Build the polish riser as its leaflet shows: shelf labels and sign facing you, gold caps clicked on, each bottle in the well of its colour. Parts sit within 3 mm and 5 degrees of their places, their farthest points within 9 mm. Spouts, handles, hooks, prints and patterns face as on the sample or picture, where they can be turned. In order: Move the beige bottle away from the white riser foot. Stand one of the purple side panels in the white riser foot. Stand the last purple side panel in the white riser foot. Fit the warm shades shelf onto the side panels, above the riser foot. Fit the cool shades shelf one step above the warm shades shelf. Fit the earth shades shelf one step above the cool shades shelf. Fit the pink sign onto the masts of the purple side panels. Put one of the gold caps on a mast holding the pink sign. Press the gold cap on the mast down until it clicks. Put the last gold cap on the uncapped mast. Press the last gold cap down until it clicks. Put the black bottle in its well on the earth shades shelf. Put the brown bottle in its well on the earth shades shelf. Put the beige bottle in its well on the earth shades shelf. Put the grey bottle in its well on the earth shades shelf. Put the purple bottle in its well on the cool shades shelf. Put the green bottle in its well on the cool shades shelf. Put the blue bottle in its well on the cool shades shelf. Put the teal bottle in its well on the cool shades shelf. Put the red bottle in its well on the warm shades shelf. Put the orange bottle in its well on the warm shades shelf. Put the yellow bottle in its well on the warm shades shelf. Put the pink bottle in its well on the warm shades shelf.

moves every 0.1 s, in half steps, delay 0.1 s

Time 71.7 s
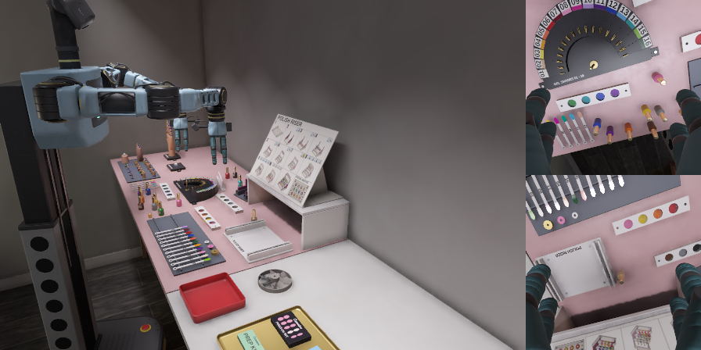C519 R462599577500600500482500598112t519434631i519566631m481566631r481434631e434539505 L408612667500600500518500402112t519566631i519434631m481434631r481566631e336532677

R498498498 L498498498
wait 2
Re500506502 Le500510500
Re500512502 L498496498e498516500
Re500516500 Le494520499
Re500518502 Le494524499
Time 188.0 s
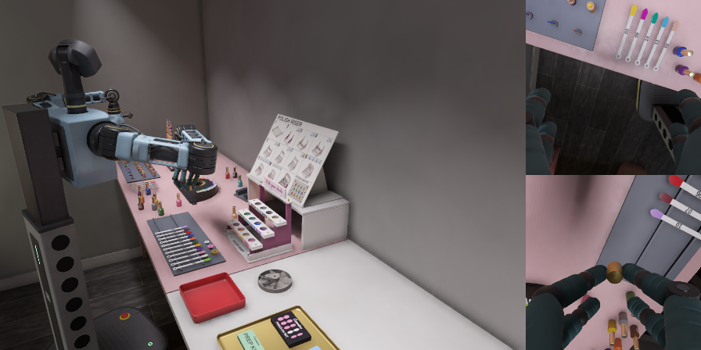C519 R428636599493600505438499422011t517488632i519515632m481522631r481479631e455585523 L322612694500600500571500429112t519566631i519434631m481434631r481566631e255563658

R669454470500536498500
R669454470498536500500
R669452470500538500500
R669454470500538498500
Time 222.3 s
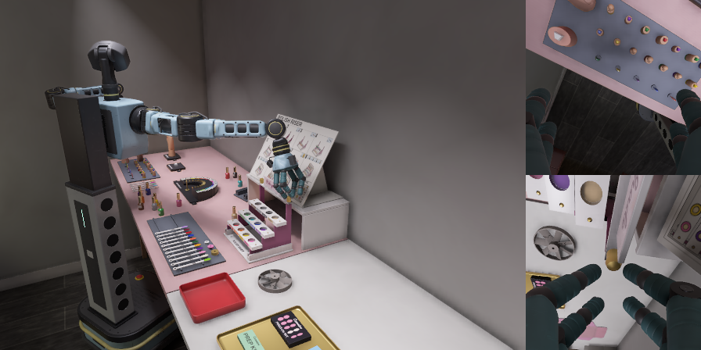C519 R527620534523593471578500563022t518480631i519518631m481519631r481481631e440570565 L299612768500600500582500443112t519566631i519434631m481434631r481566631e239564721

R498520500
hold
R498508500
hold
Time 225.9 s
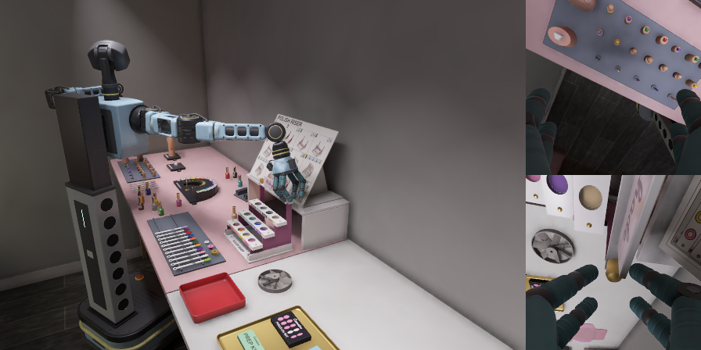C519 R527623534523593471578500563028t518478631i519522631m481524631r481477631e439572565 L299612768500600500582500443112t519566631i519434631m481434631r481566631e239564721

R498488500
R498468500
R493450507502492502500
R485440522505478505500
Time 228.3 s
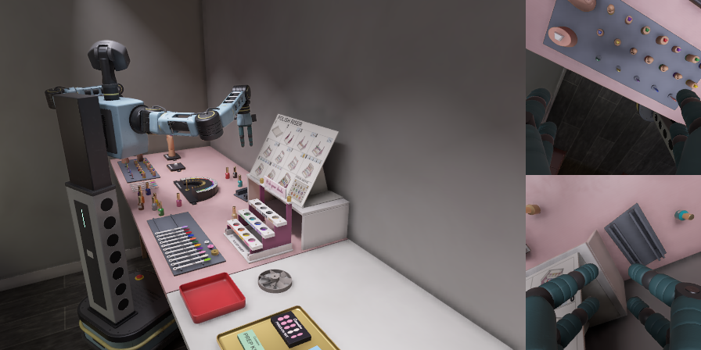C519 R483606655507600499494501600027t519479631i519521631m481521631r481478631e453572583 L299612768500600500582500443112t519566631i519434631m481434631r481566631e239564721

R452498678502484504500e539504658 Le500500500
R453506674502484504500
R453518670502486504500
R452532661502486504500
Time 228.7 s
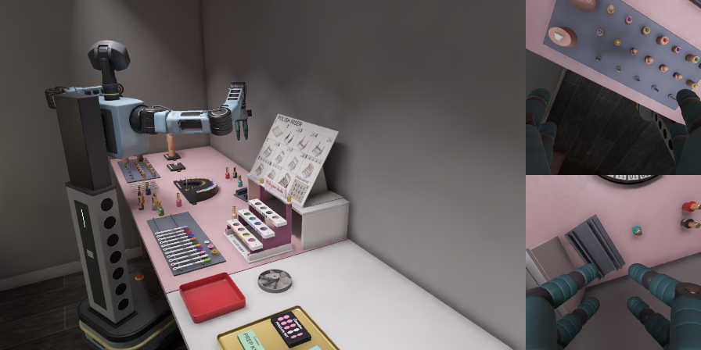C519 R476605684504600500485501599027t519479631i519521631m481521631r481478631e461573609 L299612768500600500582500443112t519566631i519434631m481434631r481566631e239563720

R452552651502486502500
R453570639502488502500
R455586623502490502500
R457602608502492502500
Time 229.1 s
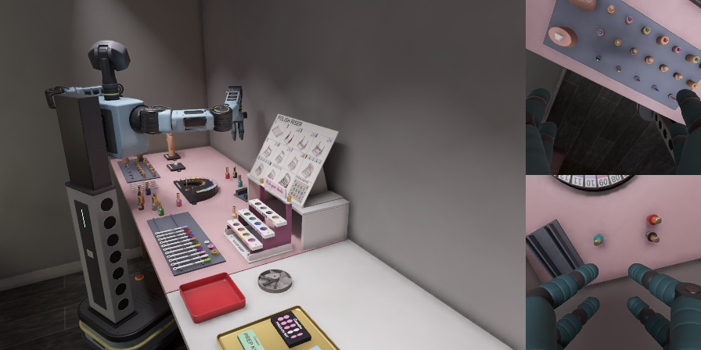C519 R469614709501600500477501597027t519479631i519521631m481521631r481478631e459575632 L299612768500600500582500443112t519566631i519434631m481434631r481566631e239563720

R459614590502492500500
R463624572502494500500
R467628556
R471630541502498500500
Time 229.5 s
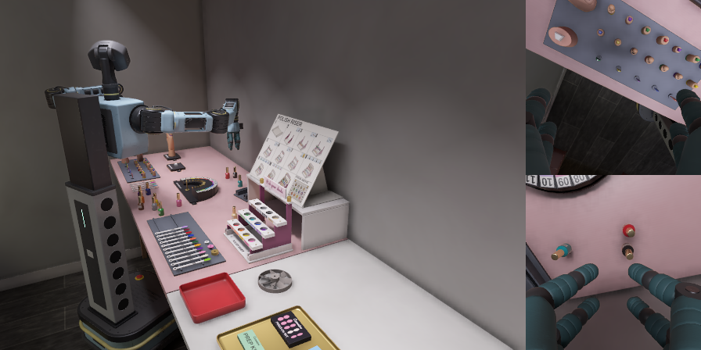C519 R462632723500600499473501596027t519479631i519521631m481521631r481478631e453581646 L298612768500600500582500443112t519566631i519434631m481434631r481566631e239563720

R475616527
R482592516502498498500
R489562507
R494534501
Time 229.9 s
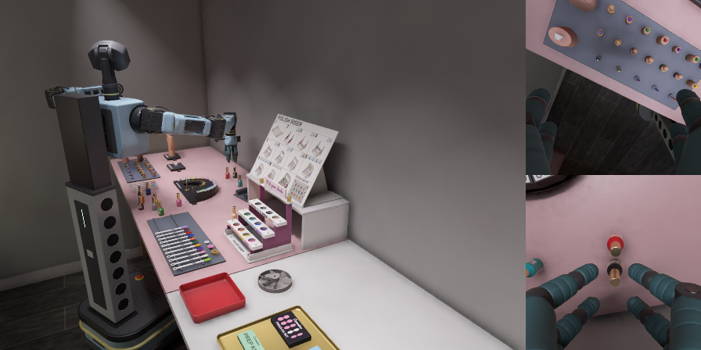C519 R458650728500600499473501596027t519479631i519521631m481521631r481478631e448588652 L298612768500600500582500443112t519566631i519434631m481434631r481566631e239563720

hold
hold
hold
hold
hold
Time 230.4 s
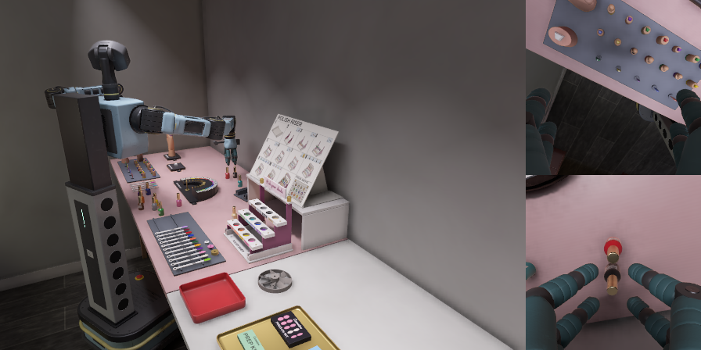C519 R458653729500600500472500596027t519479631i519521631m481521631r481478631e448590653 L298612768500600500582500443112t519566631i519434631m481434631r481566631e239563720

hold
R502500496
R503500494
hold
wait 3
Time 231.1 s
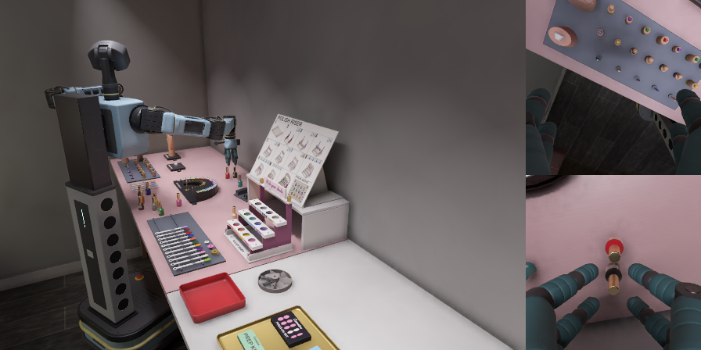C519 R458653728500600500472500596027t519479631i519521631m481521631r481478631e448590652 L298612768500600500582500443112t519566631i519434631m481434631r481566631e239563720

R498518498500502500500
R496536498500504502500
R496546498
R498542498
R500528498
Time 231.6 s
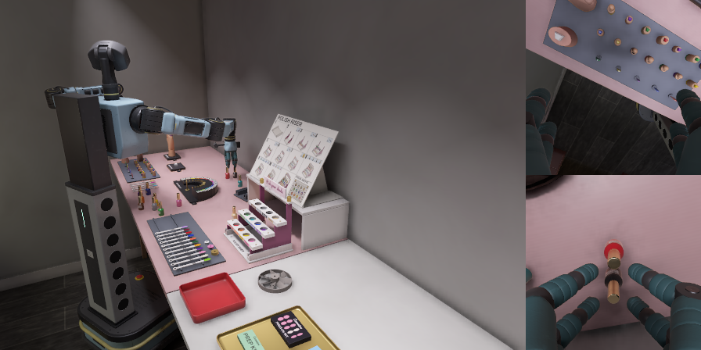C519 R457657728500600500474500596027t519479631i519521631m481521631r481478631e447592653 L298612768500600500582500443112t519566631i519434631m481434631r481566631e239563720

hold
R500504496
hold
hold
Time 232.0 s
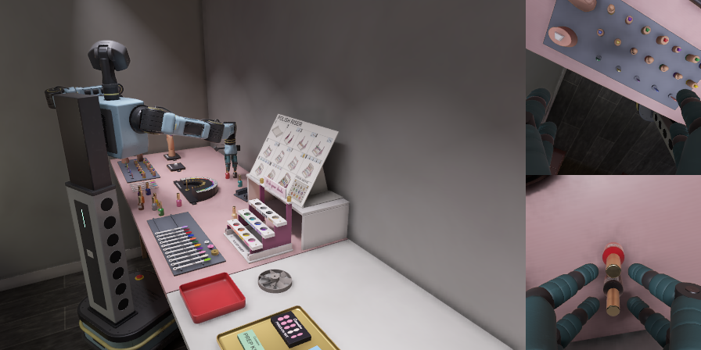C519 R457661729499600500474500597027t519479631i519521631m481521631r481478631e446593654 L298612768500600500582500443112t519566631i519434631m481434631r481566631e239563720

hold
Rm500497501r500503501
hold
Rm500497501r500503501
Rm500496500r500504500
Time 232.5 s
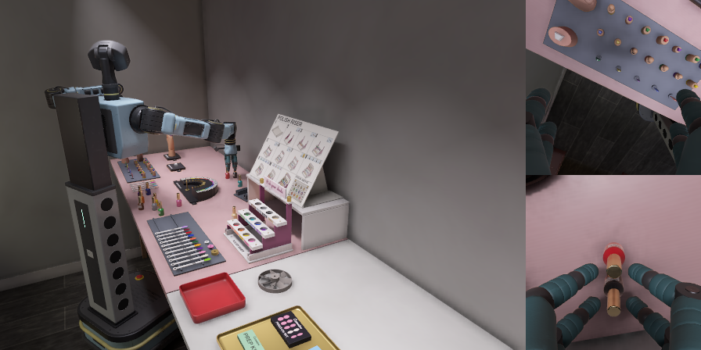C519 R457661728500600500474500597027t519479631i519521631m481520632r481480632e446593653 L298612768500600500582500443112t519566631i519434631m481434631r481566631e239563720

Rm500495500r500505500
Rm500495499r500505499
Rm500495499r500505499
Rm500496499r500505499
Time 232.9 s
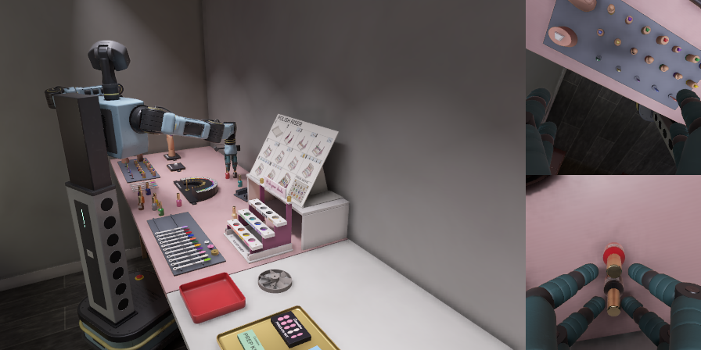C519 R457661728500600500474500597027t519479631i519521631m481515632r481484632e446593653 L298612768500600500582500443112t519566631i519434631m481434631r481566631e239563720

hold
Rm500495499r500505499
Rr500506499
Rm500494499r500506498
Rm500493498r500507498
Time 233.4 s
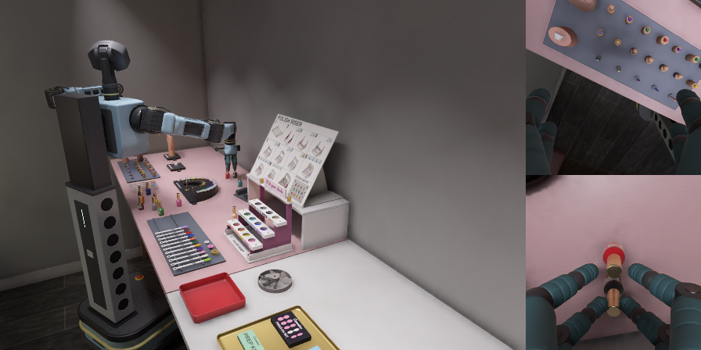C519 R457661728500600500474500597027t519479631i519521631m481513632r481487632e446593653 L298612768500600500582500443112t519566631i519434631m481434631r481566631e239563720

R500500498
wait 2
R506478499
R514456498
R533440490
R549438480
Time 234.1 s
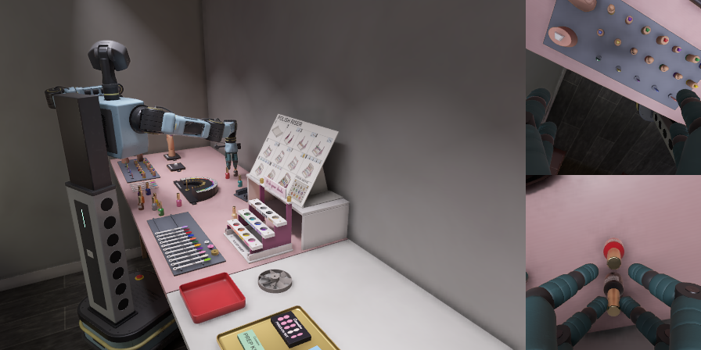C519 R459657729500600500474500597027t519479631i519521631m481513632r481487632e447592653 L299613768500600500582500443112t519566631i519434631m481434631r481566631e239563720

R556444470500502500500
R552452468
R535468476
hold
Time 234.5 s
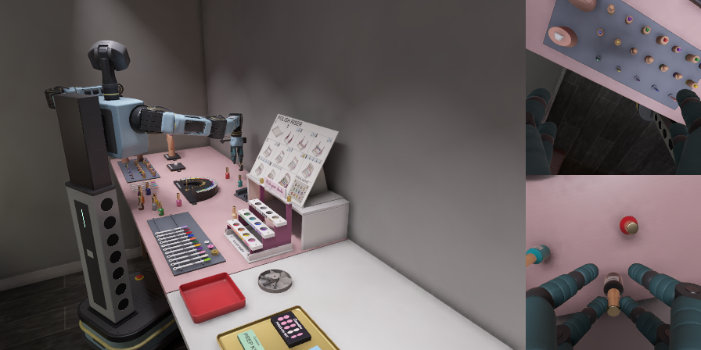C519 R467648725500600500475500597027t519479631i519521631m481513632r481487632e450588650 L299612768500600500582500443112t519566631i519434631m481434631r481566631e239563720

hold
hold
hold
hold
R506484468
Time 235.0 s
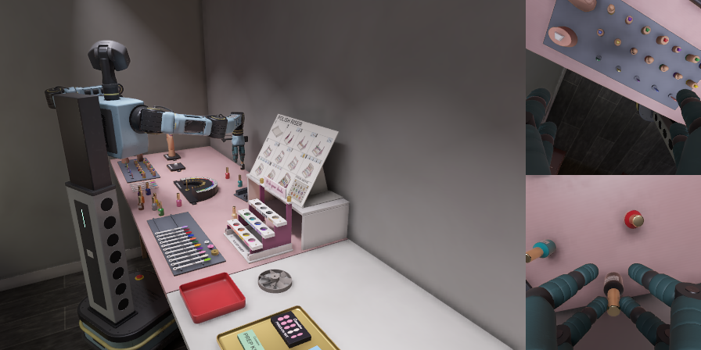C519 R468647724500600500475500597027t519479631i519521631m481513632r481487632e451587649 L298612768500600500582500443112t519566631i519434631m481434631r481566631e239563720

R512468437
R518448397
R518436367
R512430346
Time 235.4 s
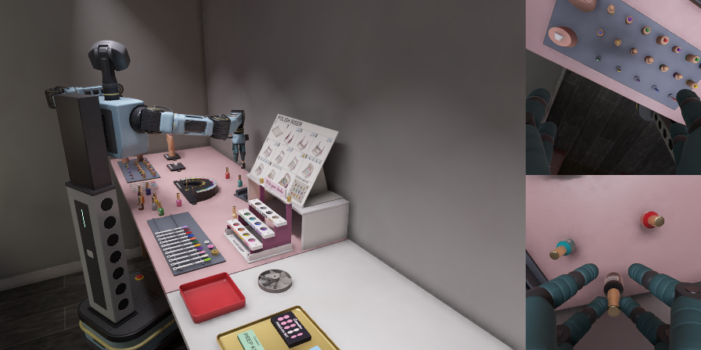C519 R470642714500600500475500597027t519479631i519521631m481513632r481487632e455586641 L298613768500600500582500443112t519566631i519434631m481434631r481566631e239563720

R504430335
R494434332
R488438331
R486442329
